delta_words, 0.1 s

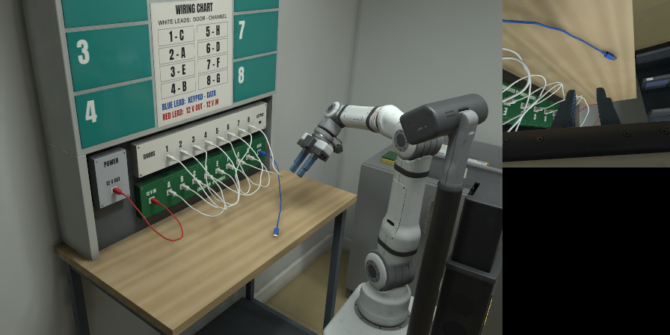R 161 610 1347, -58 74 -34, 53 2 -85, 28. Base. Camera 774, 1 41 91, 100 -2 0

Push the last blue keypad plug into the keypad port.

R left 18 down 33 near 35 ccw 10 B500500500
